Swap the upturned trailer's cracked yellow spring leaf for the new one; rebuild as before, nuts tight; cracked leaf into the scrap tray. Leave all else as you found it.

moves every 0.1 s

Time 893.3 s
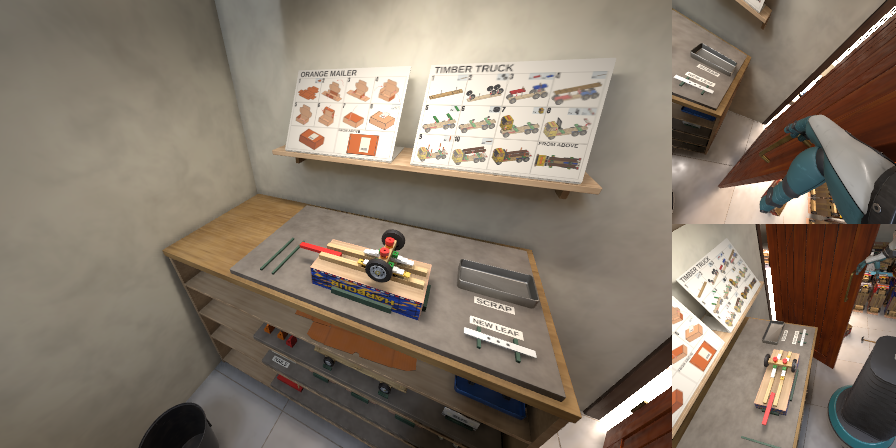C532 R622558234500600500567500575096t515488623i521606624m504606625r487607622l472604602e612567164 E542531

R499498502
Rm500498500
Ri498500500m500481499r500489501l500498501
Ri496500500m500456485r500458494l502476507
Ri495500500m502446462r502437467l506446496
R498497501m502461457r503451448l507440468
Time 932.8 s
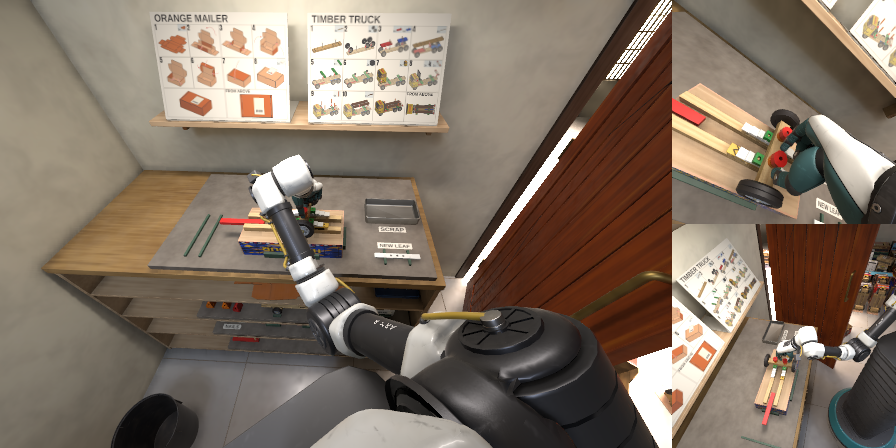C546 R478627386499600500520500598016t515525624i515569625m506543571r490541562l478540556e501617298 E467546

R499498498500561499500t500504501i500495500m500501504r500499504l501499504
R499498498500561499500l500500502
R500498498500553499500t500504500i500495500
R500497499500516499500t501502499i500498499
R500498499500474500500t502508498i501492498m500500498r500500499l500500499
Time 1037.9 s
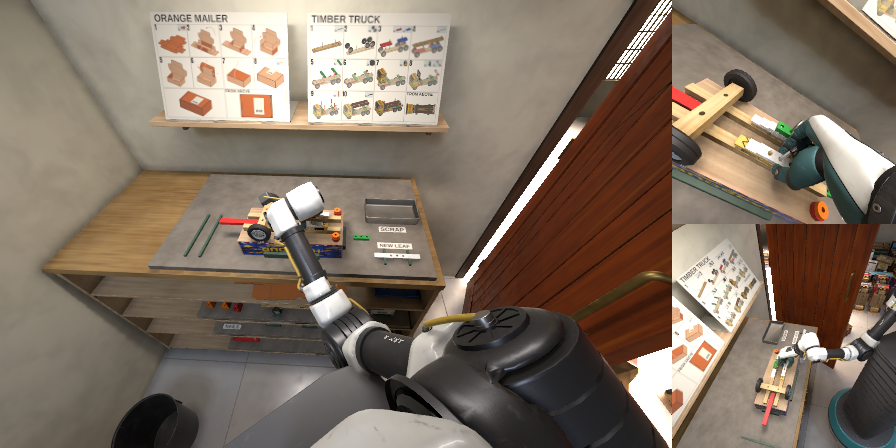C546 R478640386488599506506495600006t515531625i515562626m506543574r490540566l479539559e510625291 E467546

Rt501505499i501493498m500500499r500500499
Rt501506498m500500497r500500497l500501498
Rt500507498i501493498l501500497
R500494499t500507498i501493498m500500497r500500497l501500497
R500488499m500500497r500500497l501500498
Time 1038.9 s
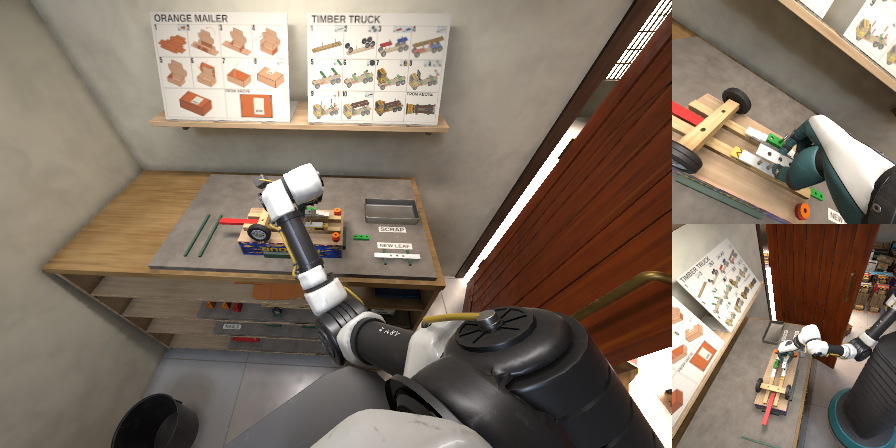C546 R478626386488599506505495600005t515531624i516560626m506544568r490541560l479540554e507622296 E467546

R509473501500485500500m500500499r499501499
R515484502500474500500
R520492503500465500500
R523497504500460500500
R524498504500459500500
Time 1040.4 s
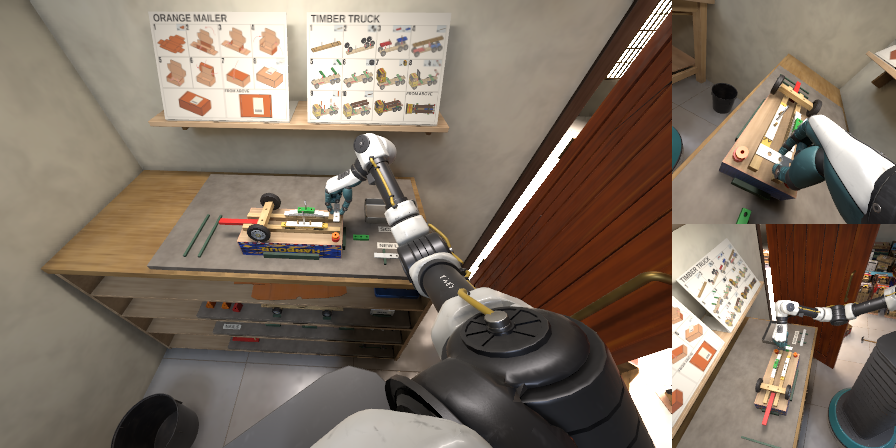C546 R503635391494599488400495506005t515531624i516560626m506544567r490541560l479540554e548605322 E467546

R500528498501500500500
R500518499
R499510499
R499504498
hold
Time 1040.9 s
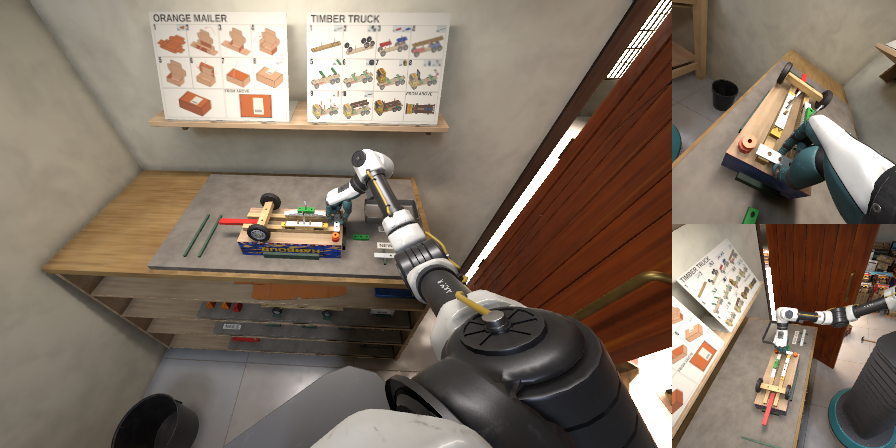C546 R503644391494599489400495506005t515531624i516560626m506544567r490541560l479540554e547608321 E467546

hold
hold
R500498499t501504499i501496499
Rt500501500i500499500
Rt500498500i500502500
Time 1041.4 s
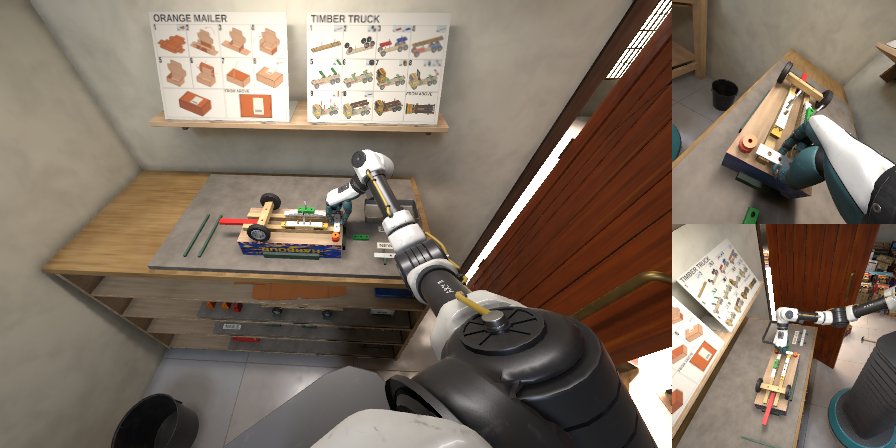C546 R503644391494599489400495506006t515531625i516561626m506544567r490541560l479540554e547608321 E467546

Rt500496500i499504500
Rt500495500i499506500m500500501r500500501l500500501
Rt500497500i499505500m500499503r500500502l500500502
Rt501500500m500498504
Rt500501500i500500499m500499504r500500502l500500502
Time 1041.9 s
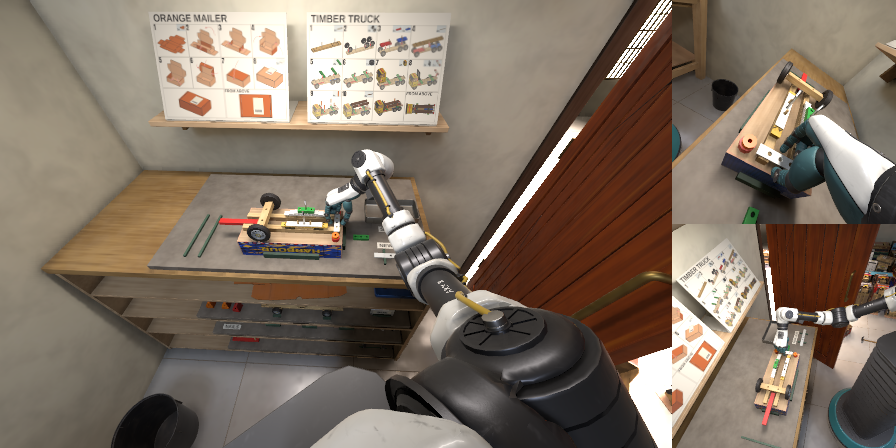C546 R503644391494599489400495506013t515526625i515567626m506543570r490541561l478540556e547608321 E467546

Rt500501500r500500502
Rm500500502r500500502l500500502
R500495498m500501502r500500502
R500488498r500500502
R500477499
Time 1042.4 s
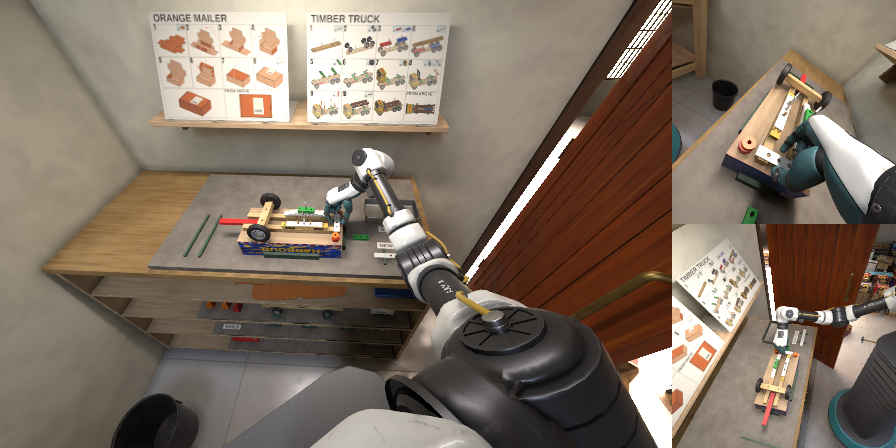C546 R503643391494599489400495506012t515527625i515566625m507543573r490541564l478540558e547608321 E467546

R499463499m500501501r500499501l501499501
R498453498500502500500t500499500i500501500r500499501
R495448497500508500500
R491454496500517500500
R484469495499529500500
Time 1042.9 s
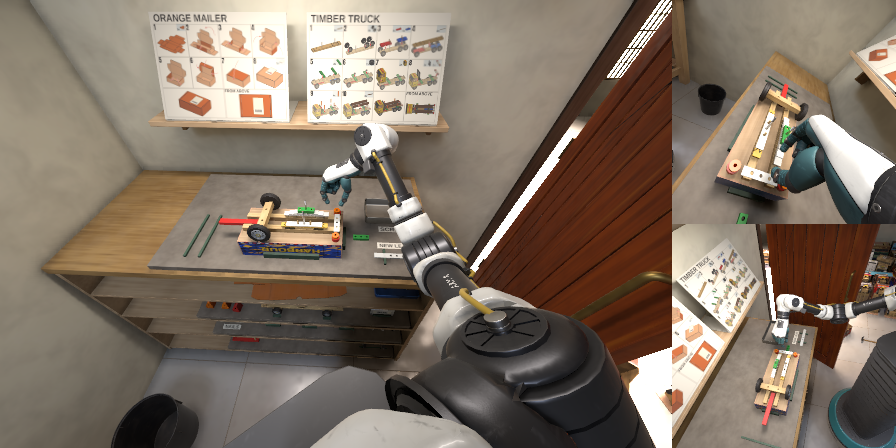C546 R500621390493599490403495522014t515526625i515567625m507544574r490540566l479539559e550604323 E467546

R478485494499539500500
R473494492500545500500
R472497492500547501500
R473498493500545501500
R475499493500543500500
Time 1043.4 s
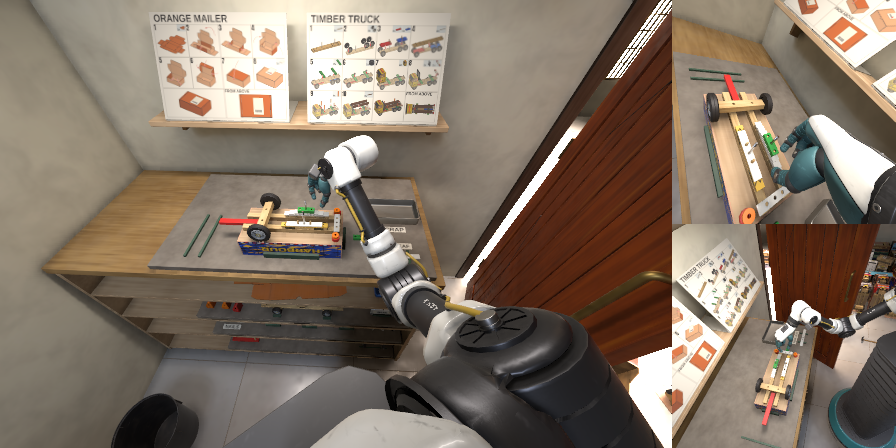C546 R488619388486599498443494582014t515526625i515567625m507544574r490540566l479539559e538617312 E467546

R476499493500542499500
R476500493500542499500
R478505494500537499500
R481512494500530499500
R488525496500519499500
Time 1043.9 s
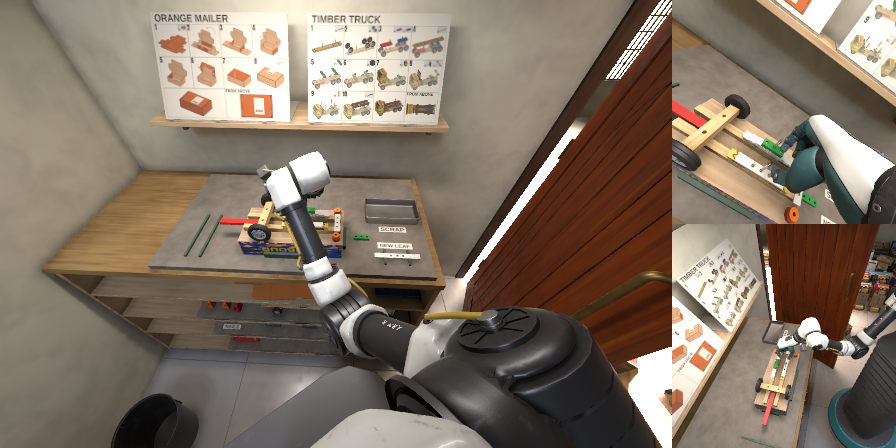C546 R478622386487599506502495600014t515526625i515567625m507544574r490540566l479539559e509621299 E467546

R495535498
R500539499
R500534499500500500500
R499526498
R499518498
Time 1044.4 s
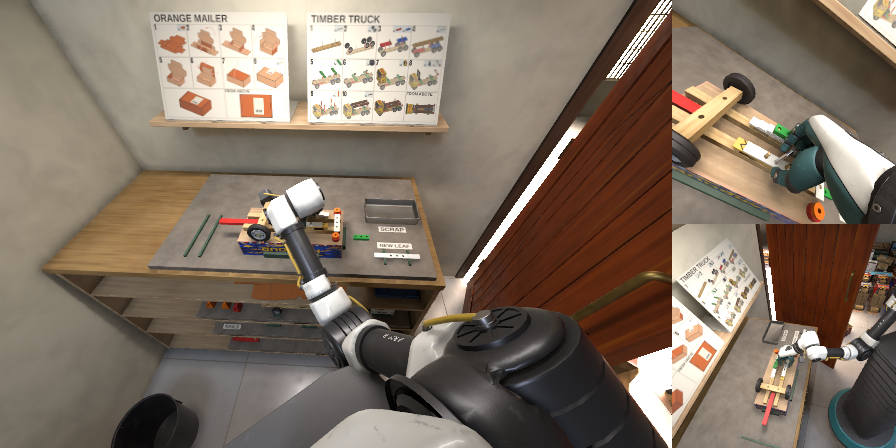C546 R478639386488599506505495600014t515526625i515567625m507544574r490540566l479539559e510625292 E467546

R499510498
hold
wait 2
Rt500506500i500496500
hold
Rt500506500i500496500
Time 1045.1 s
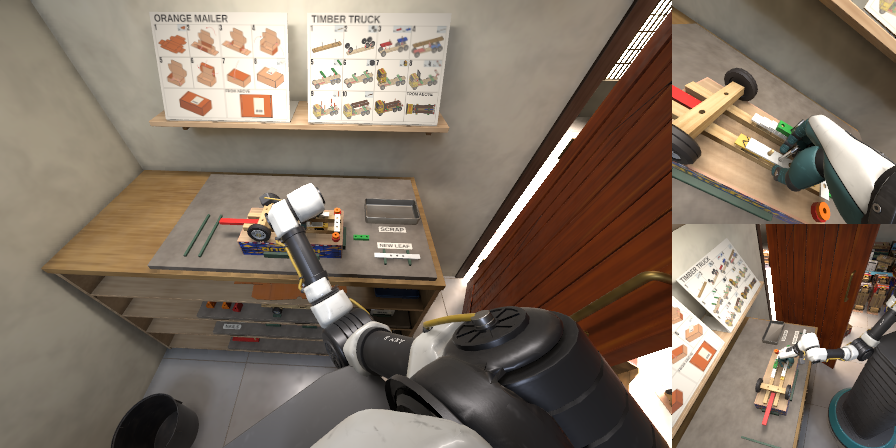C546 R478641386488599506505495600009t515530625i515565625m507544574r490540566l479539559e511626291 E467546

Rt500505499i500496500
Rt500500499i500496500
Rt500502499
Rt501506499i501496499m500500499r500500499
R500495498t501509498i501496498m500500497r500500497l500500497
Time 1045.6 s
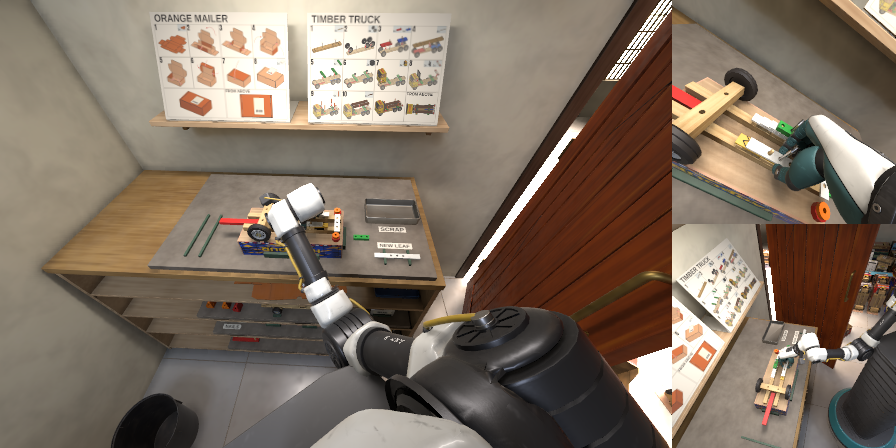C546 R478641386488599506505495600006t515531624i515562626m507544574r490540566l479539559e511626291 E467546

R500488498i501495498
R499478499m500500497r500500497
R499469499m500500497r500500497l501501498
R500463499m500500497l501501498
R500462499
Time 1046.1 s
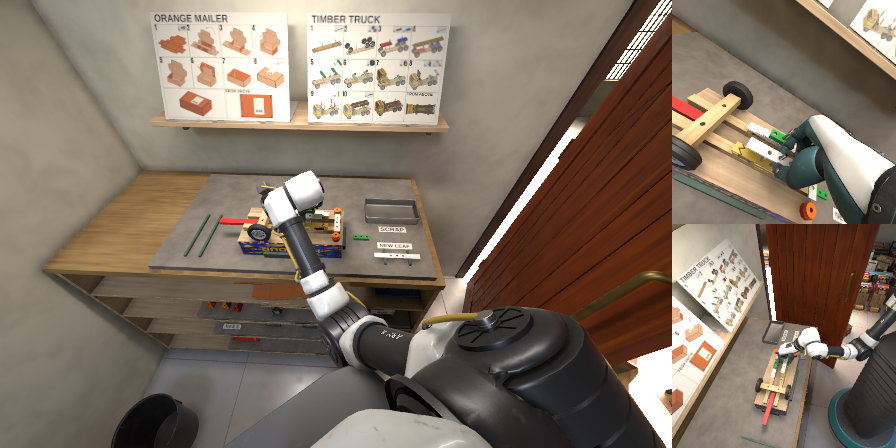C546 R478630386488599506505495600005t515533624i516562625m507544569r490540561l479540555e508623294 E467546

R503465500500495500500m500500497r500501498l500501498
R507471501500487500500
R514481502500476499500
R519490503500467500500
R522496503500461500500
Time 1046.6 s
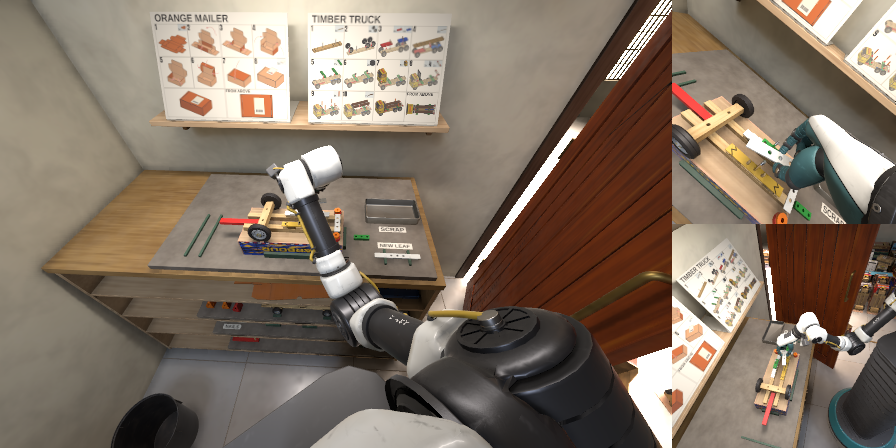C546 R481619387488599503483495598005t515533624i516562625m507544566r490541559l478541553e518621304 E467546

R523498504500458500500
R523498504499457500500
R524498504499456500500
R524498504499455500500
R524498504500455501500
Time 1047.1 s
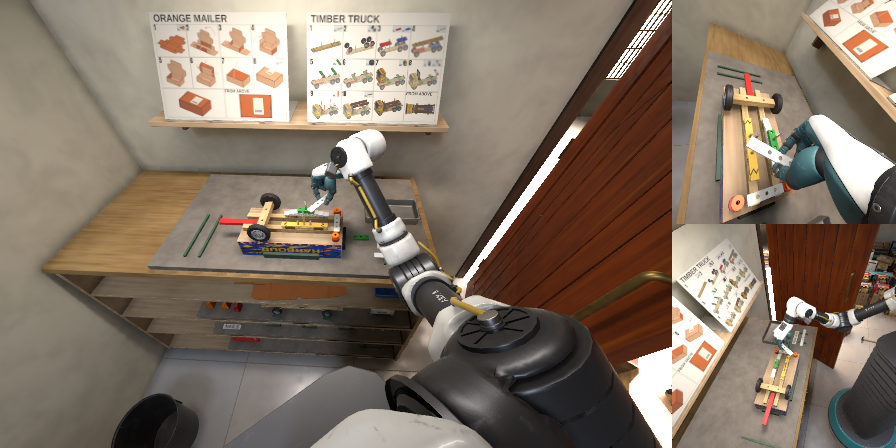C546 R494619389491599493418497556005t515533624i516562625m507544566r490541559l479541553e546612317 E467546

R522503504500458501500
R519514503500464501500
R514527501500472500500
R508538500500484500500
R502542499
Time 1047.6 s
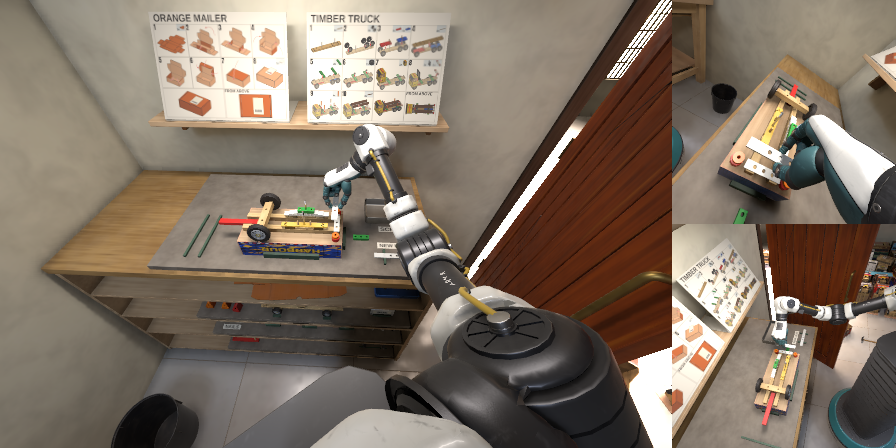C546 R502626391495599489400496507005t515533624i516562625m507544566r490541559l479541553e547603324 E467546

R500538498
R500528498
R500518498
R500511498
hold
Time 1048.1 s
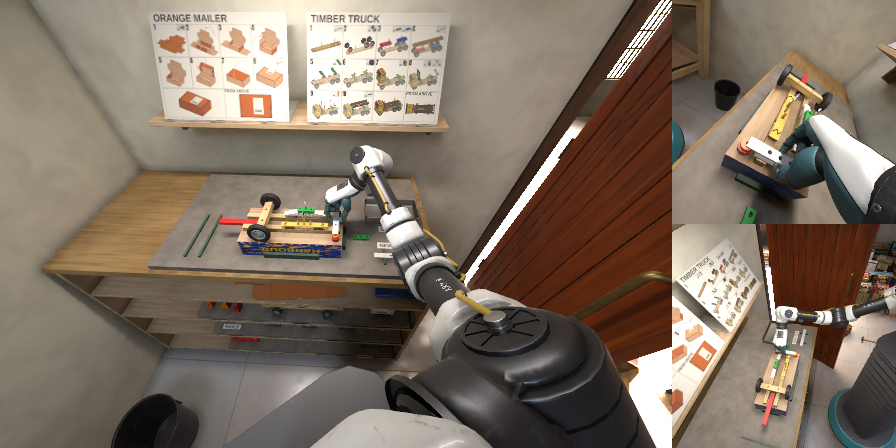C546 R502643391496599488400496505005t515533624i516562625m507544566r490541559l479541553e546607321 E467546

hold
hold
Rt500505499r500501499
Rt500502500i500498500r500501500
Rt500499500i500501500r500499500
Rt500498500i500503500r500499500
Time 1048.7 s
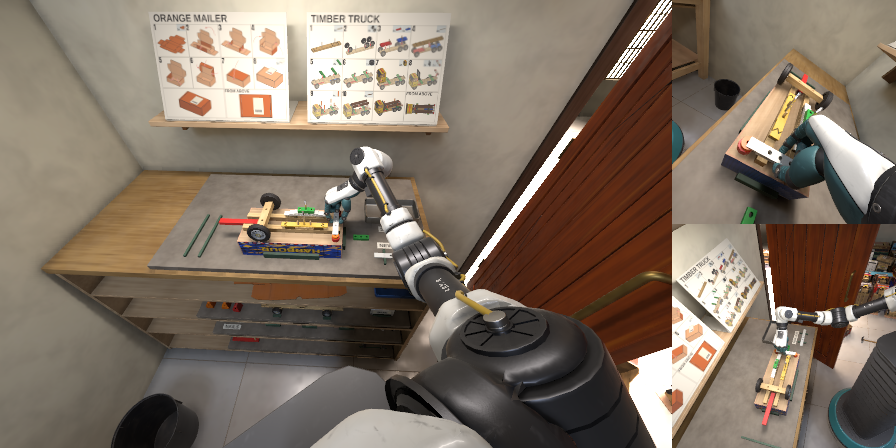C546 R502643391496599489400496505006t515532625i516563625m507544566r490541559l479541553e546607321 E467546

Rt500497500i500503500
hold
Rt500497500m500500502r500500502l500500502
Rl500500503
Rl500498505
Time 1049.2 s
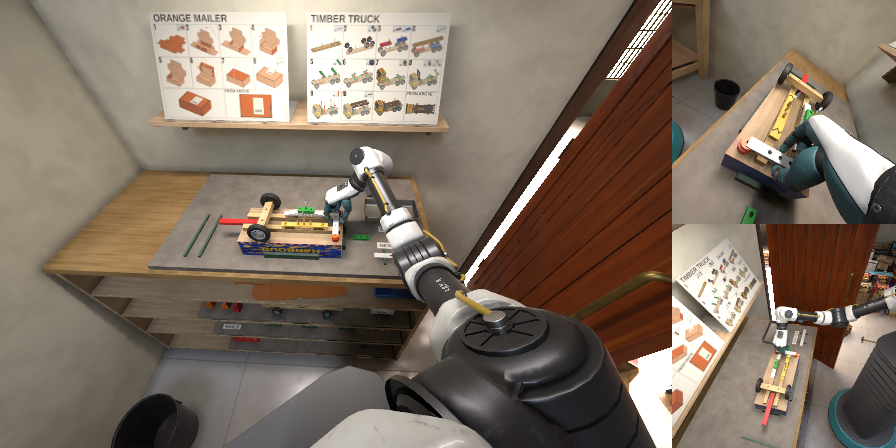C546 R502643391496599489400496505011t515529625i516566625m507544567r490541560l478541554e546607321 E467546

Rm500500502r500500502l501498503
Rl501499503
R499492499m499500502r500500502
R499485499m499500502r500500502
R500473499m500500502r500500502
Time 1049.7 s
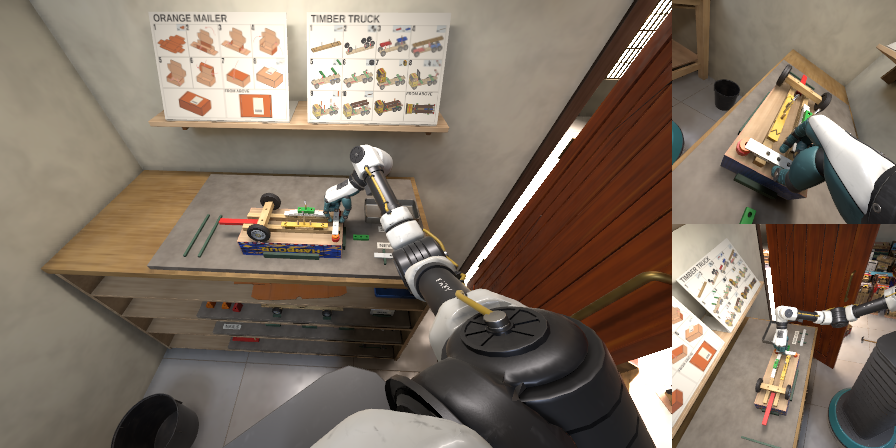C546 R502642391496599489400496505012t515528624i516566625m506544570r490540563l479539559e546606322 E467546

R500463498t500498500i499502500m500500502r500500502
R498455498500503500500m500500502r500500502
R495453497500507500500m500500502
R490462496500518500500m500500502
R484475494500529500500
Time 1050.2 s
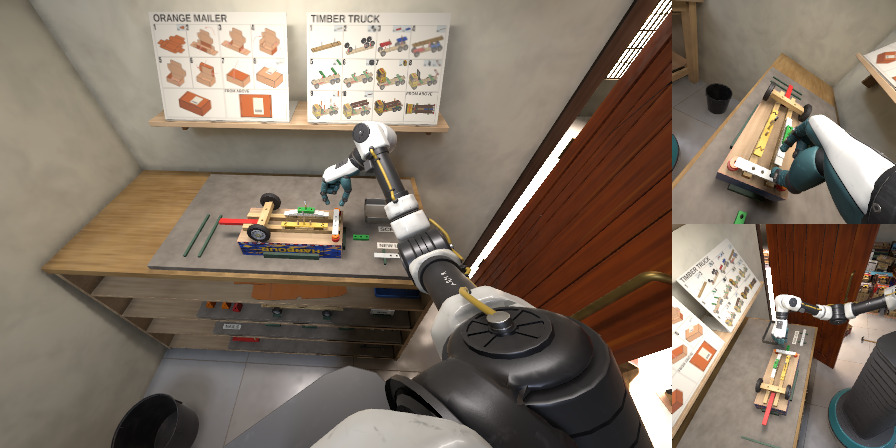C546 R501622391494599490401496516014t515526624i515568625m506544573r490540566l479539559e548603324 E467546

R479488493500538500500
R476494493500542501500
R475498493500544501500
R474499493500544501500
R475498493500544500500
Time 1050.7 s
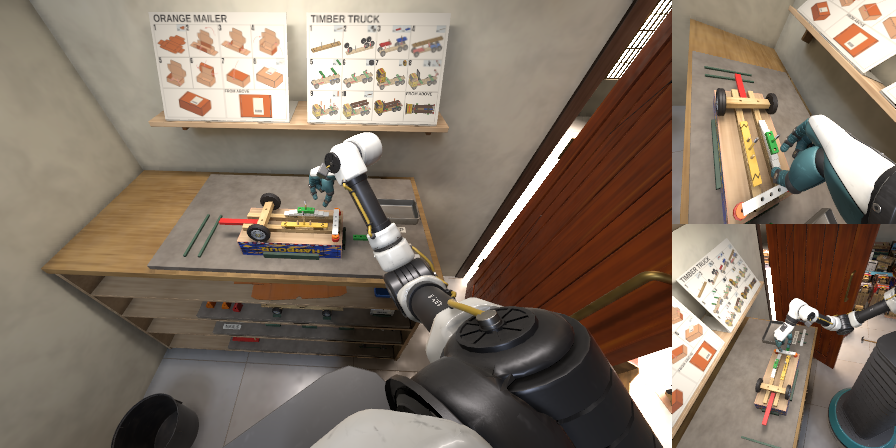C546 R489619388488599496435495575014t515526624i515568625m506544574r490540566l479539559e539617313 E467546

R475499493500543500500
R477499493500541500500
R479500493500537499500
R483507494500530499500
R487518495500521499500
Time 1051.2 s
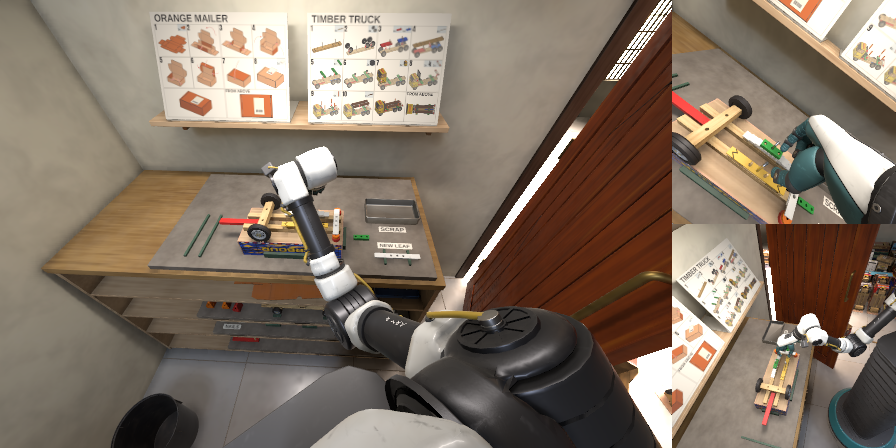C546 R479620386487599504494495600014t515526624i515568625m506544574r490540566l479539559e510620300 E467546

R493531497500512499500
R497538499
R499538499
R500532498
R500523498
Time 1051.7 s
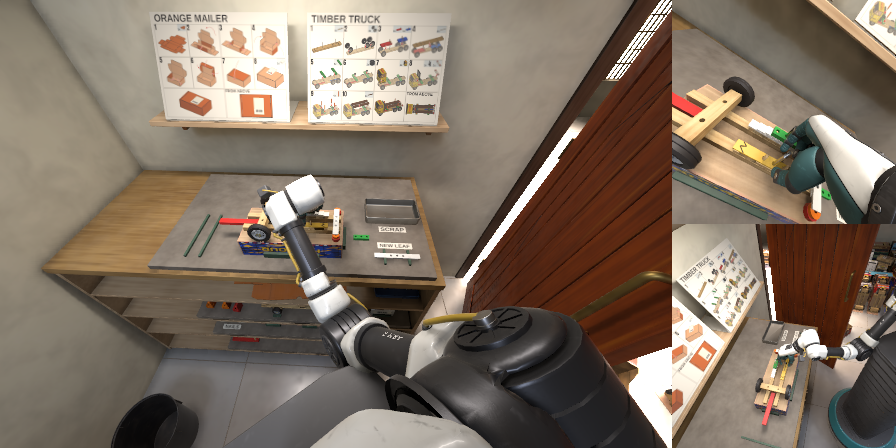C546 R478635386488599505505495600014t515526624i515568625m506544574r490540566l479539559e510625292 E467546

R499517498
R499509499
hold
hold
R500499498
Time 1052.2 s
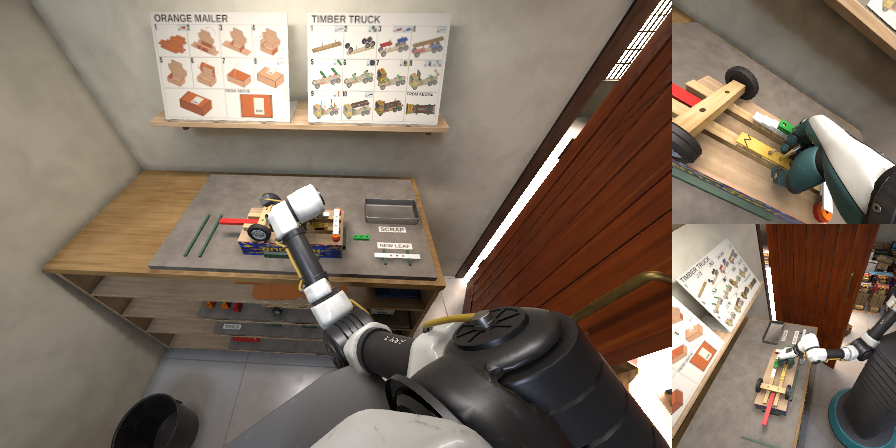C546 R478642386488599506505495600014t515526624i515568625m506544574r490540566l479539559e511626291 E467546

hold
hold
hold
R499498499t500505500i500494500
hold
Rt500505500i500494500
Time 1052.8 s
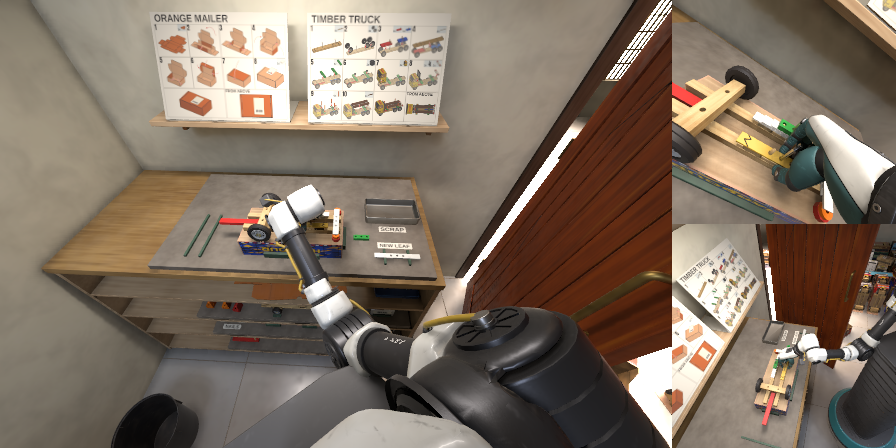C546 R477642386488599506505495600009t515530624i515564626m506544574r490540566l479539559e511626290 E467546

Rt501504500i501495500
Rt500501499i500498499
Rt501505498i501494498m500500499r500500499l500500499
R500498499t501506498m500500497r500500497l500500497
R500494499
R500487499m500500497r500500497l500500497
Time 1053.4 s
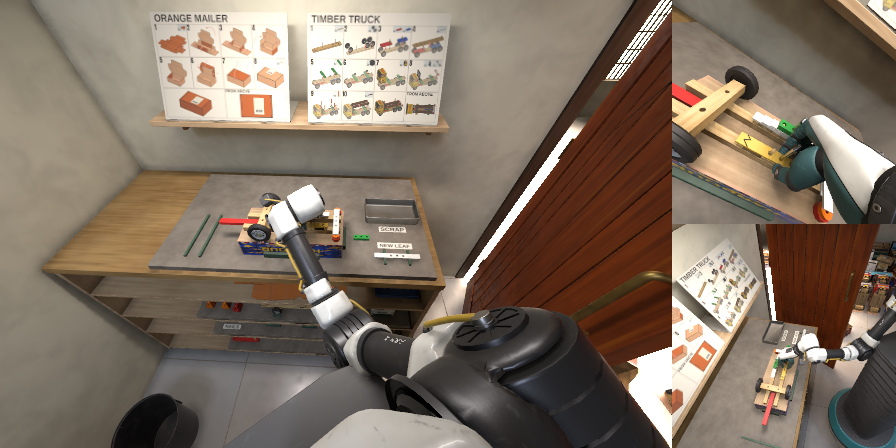C546 R478642386488599505505495600006t515531624i516560625m506544572r490540563l479539557e511626291 E467546

R500477499m500500497r500500497
R499469498m500500497l500501498
R499463498m500500497r500501497l500501498
R499462498
R503464500m500500497l500501499
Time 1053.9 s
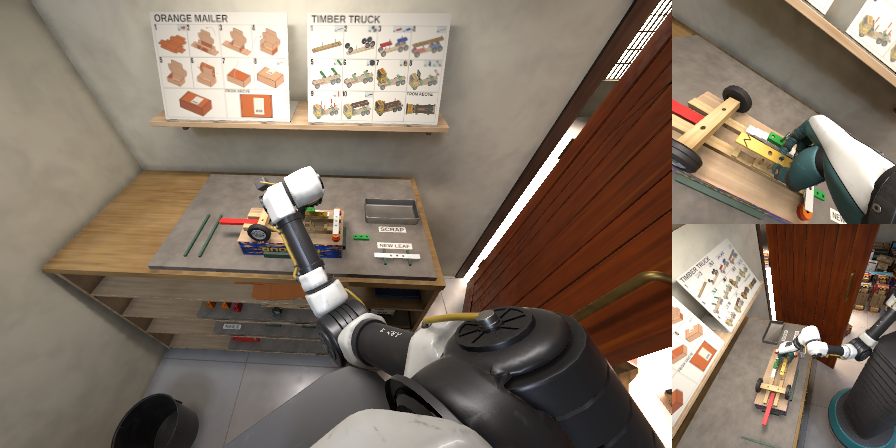C546 R477628386488599506505495600006t515531624i516560625m507544567r491541559l478540554e507622295 E467546

R509469503
R519478508
R528488512499501500500
R537497516
R545503520498500500500
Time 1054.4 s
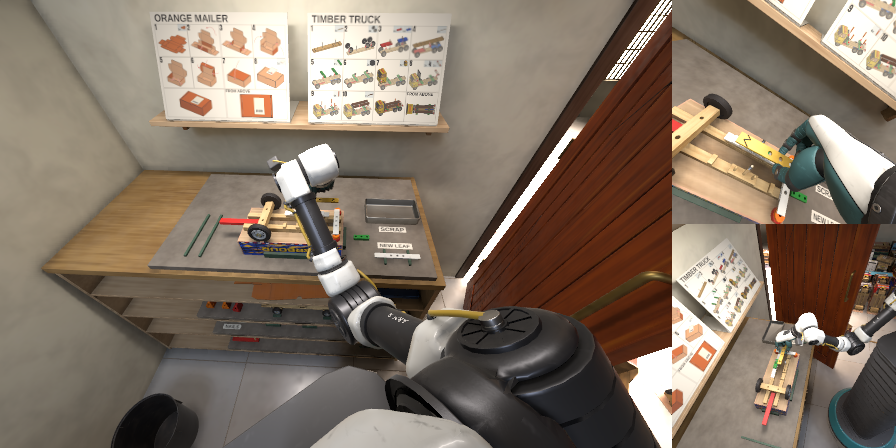C546 R488619391488599505506496600006t515531624i516560625m507544565r491541559l478541553e515620304 E467546

R549509522
R550515522498500500500
R548519521
R548521521499500500500
R548523521499500500500
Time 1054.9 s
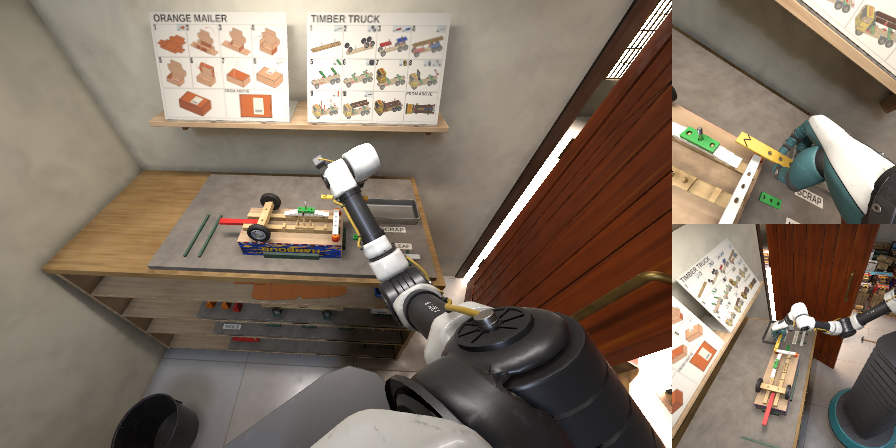C546 R512628402488599502505499600006t515531624i516560625m507544565r491541559l478541553e542618311 E467546

R547523521499500500500
R547523521499500500500
R547522521499500500500
R548522521499500500500
R548523521499500500500
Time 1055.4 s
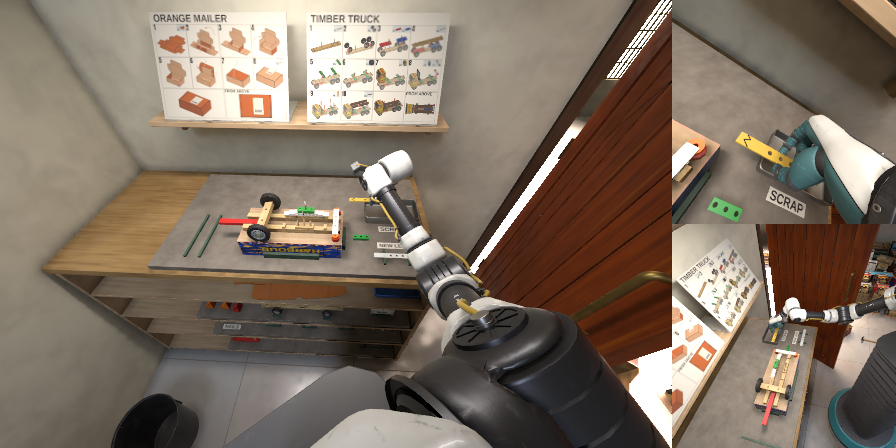C546 R535640413488599499505502600006t515531624i516560625m507544565r491541559l478541553e559612314 E467546

R546521520
R542520518
R534515515500500500500
R524511510
R514505506500500499500
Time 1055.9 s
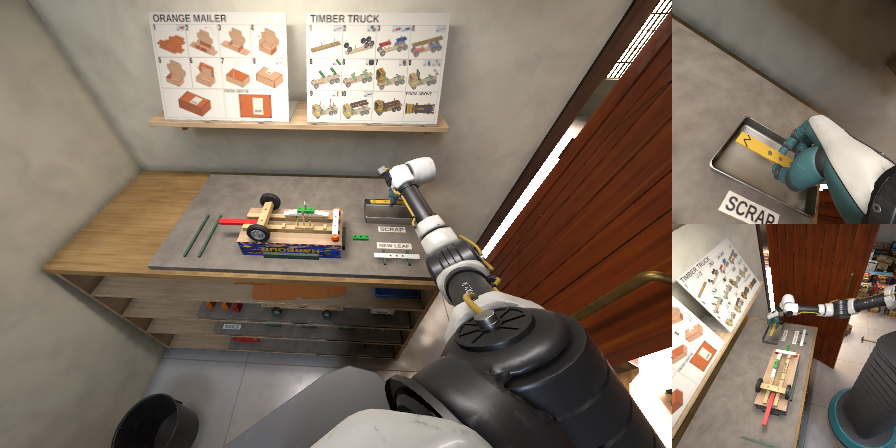C546 R554650422487599497504504600006t515531624i516561625m507544565r491541559l478541553e562605318 E467546

hold
hold
hold
hold
R500503499
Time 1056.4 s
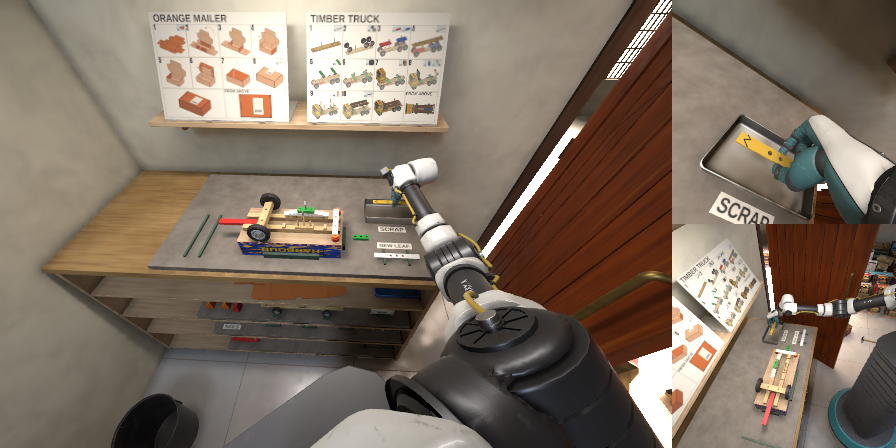C546 R556650423488599497505504600006t515531624i516560625m507544565r491541559l478541553e562605319 E467546

R500509499
R499516500
R499520500501501499500
R499520499
R499517498
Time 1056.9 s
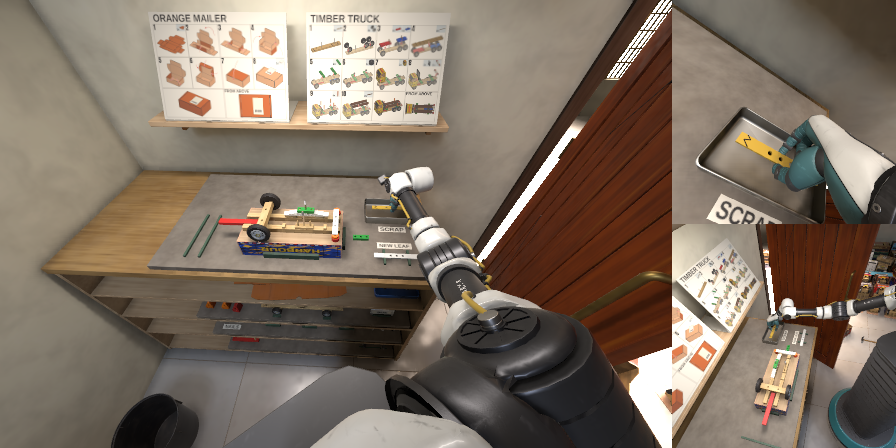C546 R556658424489599497505503600006t515531624i516560625m507544565r491541559l478541553e558606320 E467546

R500512498
R499509498
hold
hold
R500498498
hold
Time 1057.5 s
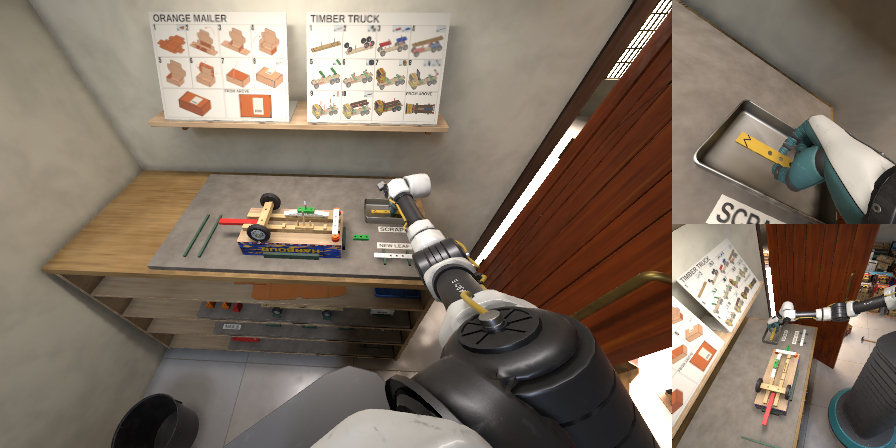C546 R556664424489599498506503600006t515531624i516560625m507544565r491541559l478541553e556606320 E467546

hold
Rt500503499i500497499
Rt500499500i500499500
Rt500498500i500502500
Rt500497500i500504500
hold
Rt500499500
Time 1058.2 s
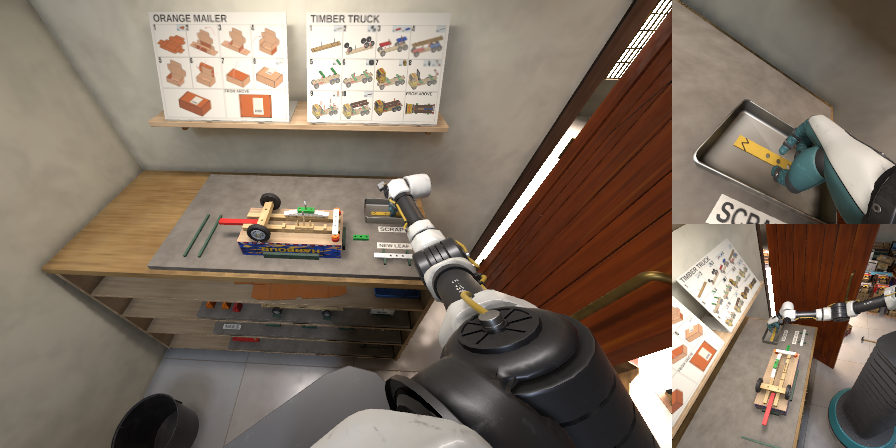C546 R556664424489599498506503600010t515528624i516563625m507544565r491541559l478541553e556606320 E467546

Rt500501500
hold
R499494498
R499488498i499501500
R500480498i499502500m500500502r500500502l500500502
R500475497t500499500r500500503l501498503
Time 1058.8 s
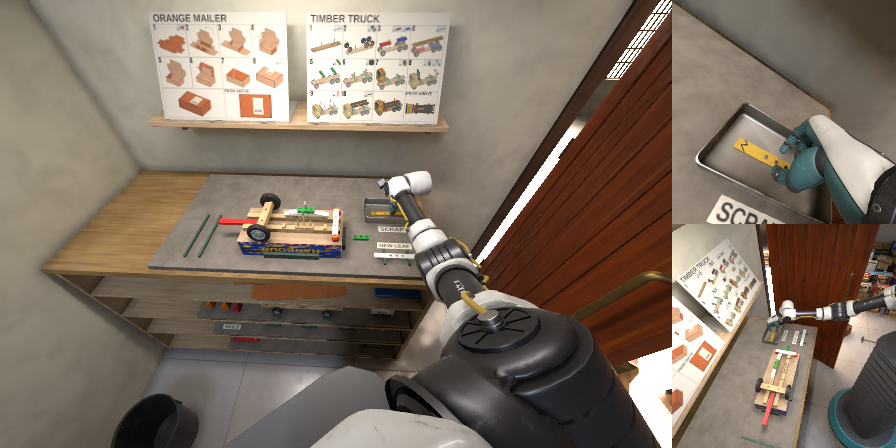C546 R556660424489599498506503600011t515529624i515565625m507544566r491541559l478541554e558606319 E467546

R499475492i500501500m500498504r500500504l500499502
R497481484501500501500m500498504r499501503l500500502
R497490474503500501500m500498504r499500502l500500502
R495495464504499500500m500500502r500500502
R494498455504499500500t500497500i500502500m500500502l500500502
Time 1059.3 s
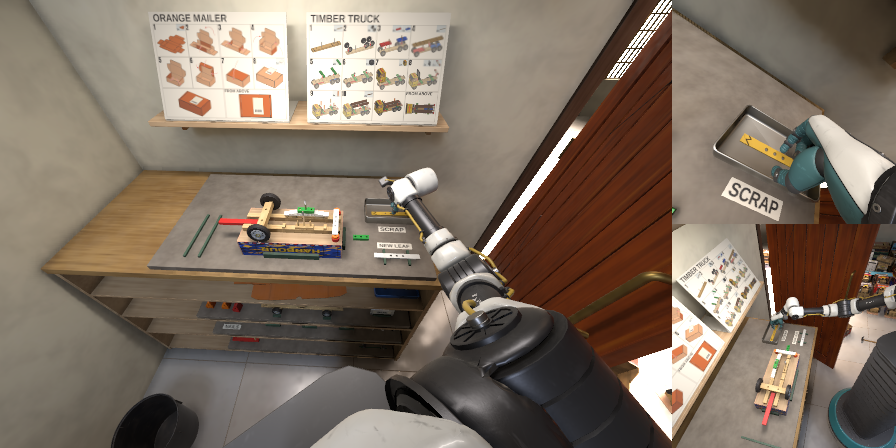C546 R555653415489599501505499600011t515528624i515566625m507541571r490541564l478540557e571610309 E467546

R492499450503500501500m500501502r500500501
R492501449503500501500r500499501l500500501
R492502451
R492504453m499501501r500499501
R492505455500500501500l501499501
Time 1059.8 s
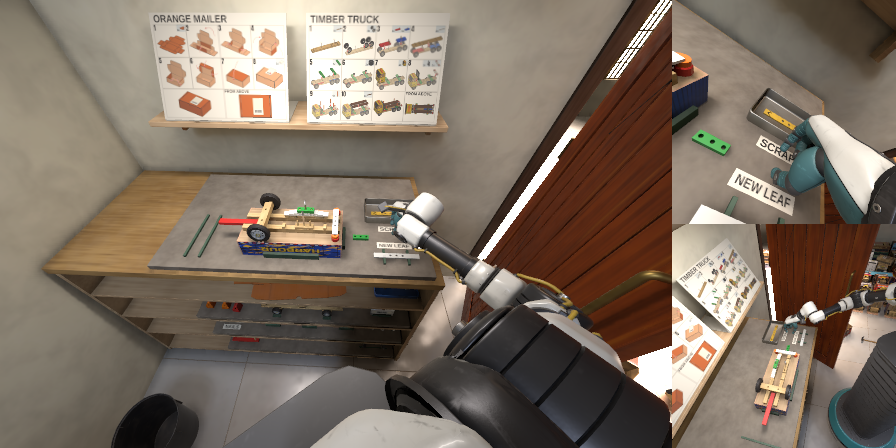C546 R551654392489599506505495600015t515525624i515568625m507542573r490540566l478540559e593605292 E467546

R493506456m500501501
R493506459
R494505465
R495503474
R497501484
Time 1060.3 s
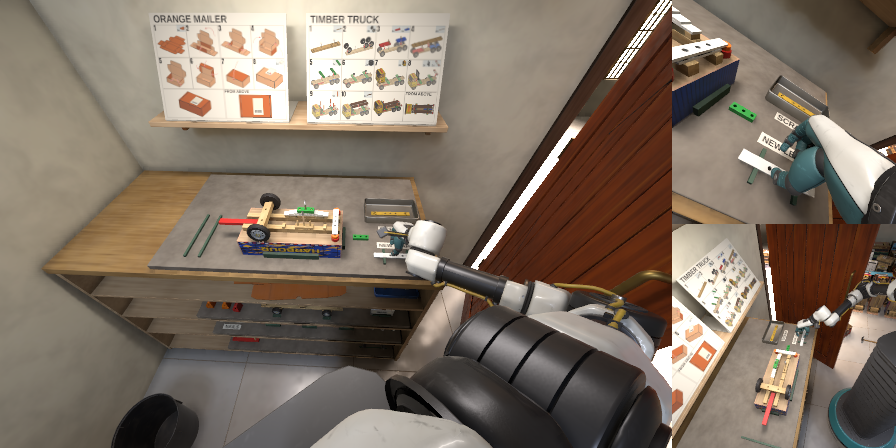C546 R548657373488599506505494600016t515525624i515569625m507543574r490540566l479539560e604595285 E467546

hold
hold
hold
hold
R498499500
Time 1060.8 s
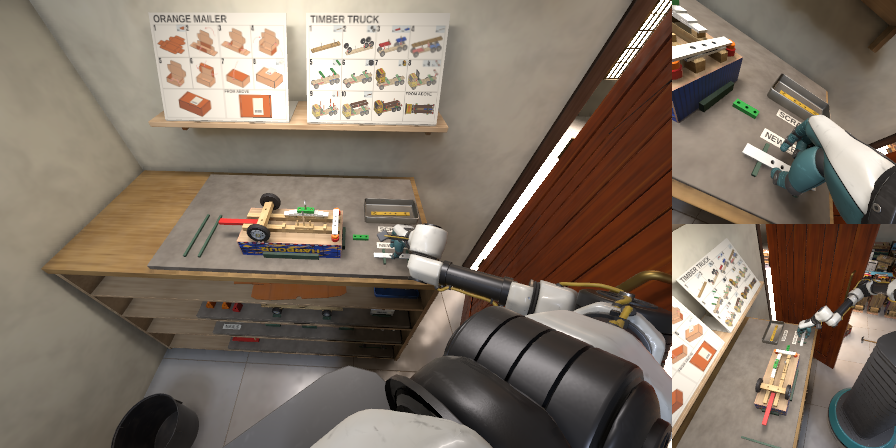C546 R548658372488599506505495600016t515525624i515569625m507543574r490540566l479539560e606593285 E467546

hold
hold
hold
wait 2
R499500501
hold
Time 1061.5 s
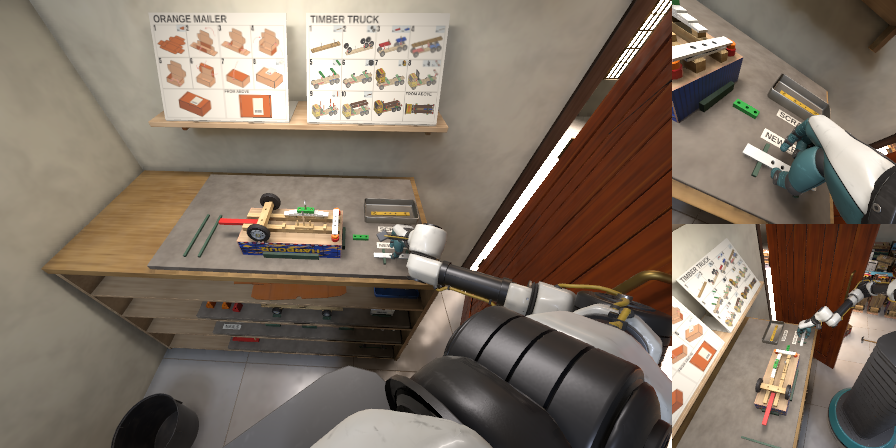C546 R548658372488599506505495600016t515525624i515569625m507543574r490540566l479539560e605594284 E467546

hold
R498499500
hold
hold
R502502500
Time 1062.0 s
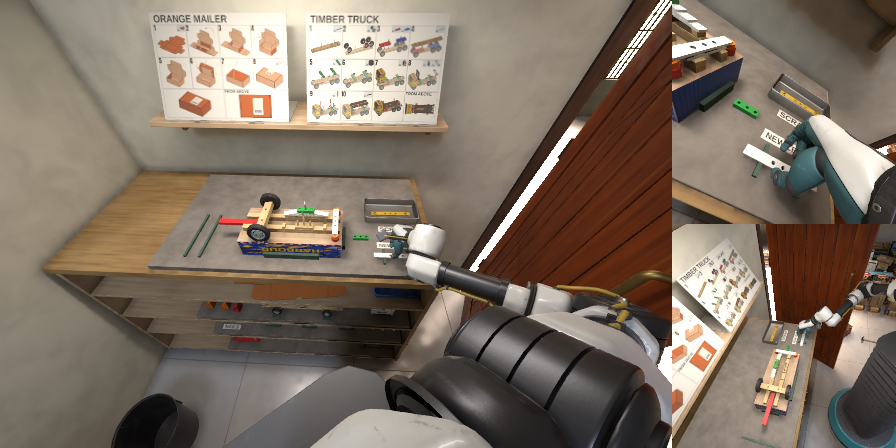C546 R548658372488599506505495600016t515525624i515569625m507543574r490540566l479539560e605595284 E467546

R506506500
R508509500
R508510500
R506510499
R504508499
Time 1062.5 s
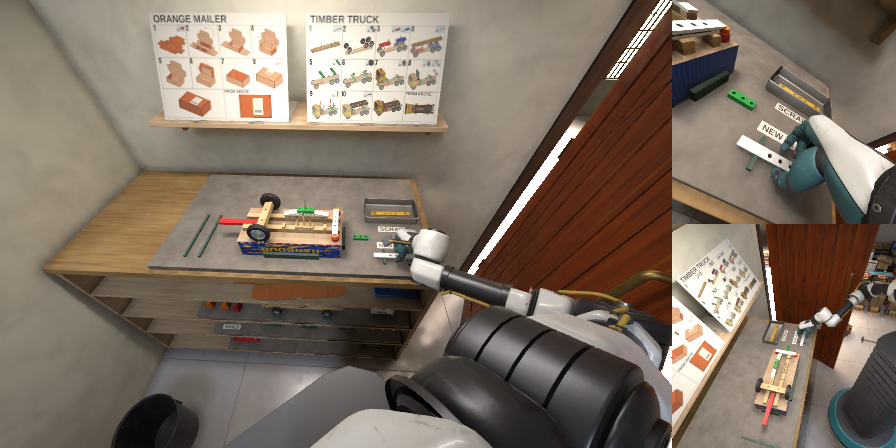C546 R552663372488599506505495600016t515525624i515569625m507543574r490540566l479539560e605596282 E467546

R501505500
Rt500505500i500495500
R499499500t500501500i500497500
Rt501505499i501495499m500500499r500500498l500500498
Rt500503500i500495500m500500501r500501500l500500499
